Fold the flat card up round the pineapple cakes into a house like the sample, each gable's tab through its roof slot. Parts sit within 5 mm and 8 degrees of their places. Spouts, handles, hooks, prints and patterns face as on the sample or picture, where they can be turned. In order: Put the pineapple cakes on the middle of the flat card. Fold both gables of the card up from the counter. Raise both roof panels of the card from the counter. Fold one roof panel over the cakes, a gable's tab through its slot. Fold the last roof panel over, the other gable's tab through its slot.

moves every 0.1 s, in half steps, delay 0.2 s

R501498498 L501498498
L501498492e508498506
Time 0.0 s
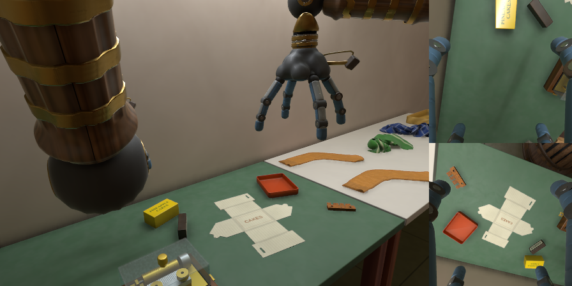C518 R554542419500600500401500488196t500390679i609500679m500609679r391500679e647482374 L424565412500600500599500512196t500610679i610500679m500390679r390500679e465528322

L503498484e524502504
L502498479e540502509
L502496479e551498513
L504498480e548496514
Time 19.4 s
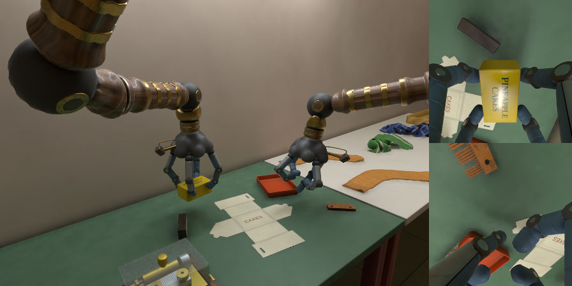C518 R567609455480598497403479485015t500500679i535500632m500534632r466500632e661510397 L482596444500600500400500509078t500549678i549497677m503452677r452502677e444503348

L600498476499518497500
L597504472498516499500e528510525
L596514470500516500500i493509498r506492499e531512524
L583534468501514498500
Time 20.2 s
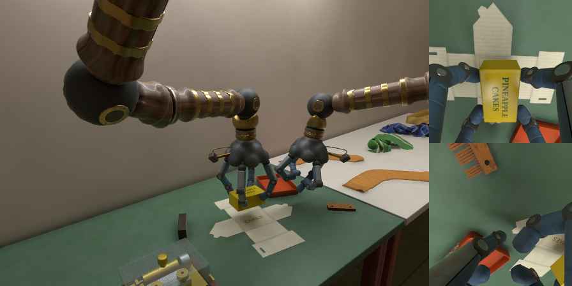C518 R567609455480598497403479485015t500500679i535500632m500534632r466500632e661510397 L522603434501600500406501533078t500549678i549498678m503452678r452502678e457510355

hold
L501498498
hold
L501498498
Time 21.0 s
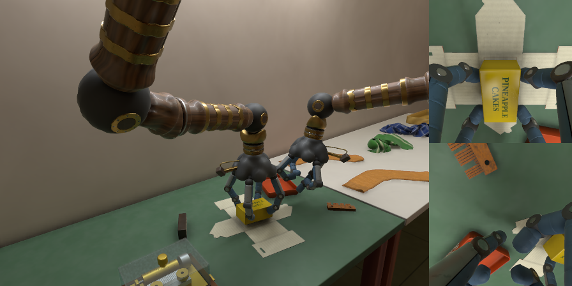C518 R567609455480598497403479485015t500500679i535500632m500534632r466500632e661510397 L525612432501600500407501536078t500549678i549498678m503452678r452502678e460513355

hold
L501500498
hold
hold
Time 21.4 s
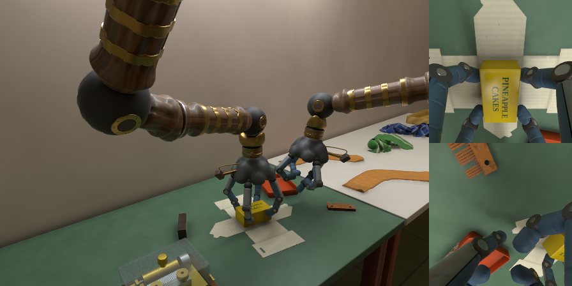C518 R567609455480598497403479485015t500500679i535500632m500534632r466500632e661510397 L524614432501600500407501536078t500549678i549498678m503452677r452502677e460513354

Lt500496499i495504499m496505499r504496499
L501498498t500499500i498502500m498502500r501498500
Lt500501500i501500500m500499500r499500500
L501496498t500501500m499499500
L501492498t500502500i502501500m499498500r498499500
L501486498t500502500i502501500m499497500r497499500
L501464498t500506500i506502500m498493500r493498500
L501442498t500513500i513503500m497486500r485497501
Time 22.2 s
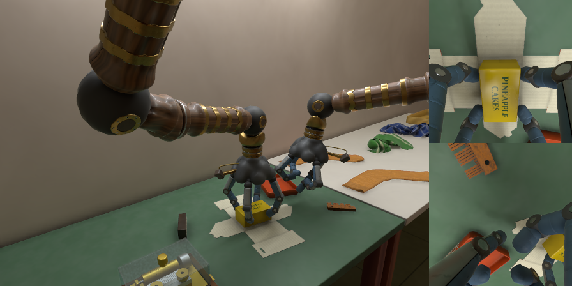C518 R567609455480598497403479485015t500500679i535500632m500534632r466500632e661510397 L524613432501600500407501536081t500551678i551497678m504450678r451503677e460513354

L501432498m497488501r488498501
L501436498t500506500i507501500m498492501
L501460498
hold
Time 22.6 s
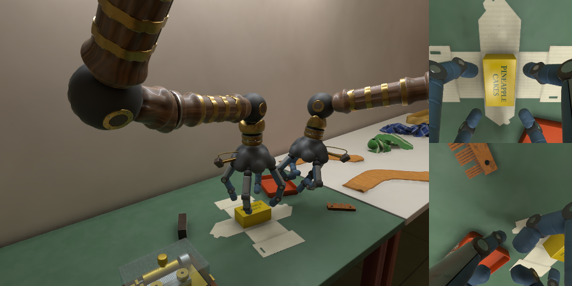C518 R567609455480598497403479485015t500500679i535500632m500534632r466500632e661510397 L524603432501600500407501535104t500563678i561500678m501439678r439500678e457511355

hold
Lt500500501
Li500500501
Lt500491503i494499503m500505503r505499503
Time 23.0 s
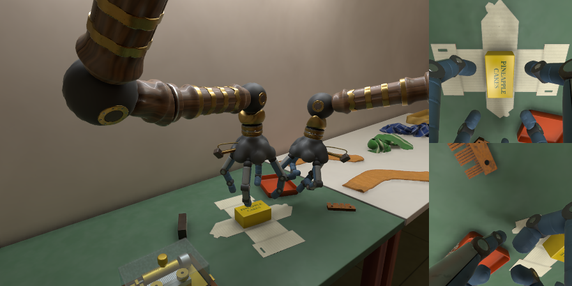C518 R567609455480598497403479485015t500500679i535500632m500534632r466500632e661510397 L524598432501600500407501535108t500564678i563500678m500436679r437500678e455509355

Lt500463504i489498507m499513508r513498508
Lt500437497i476496510m499522510r525497510
Lt500423480i472496508m499528507r526497508
Lt500443478i478497504
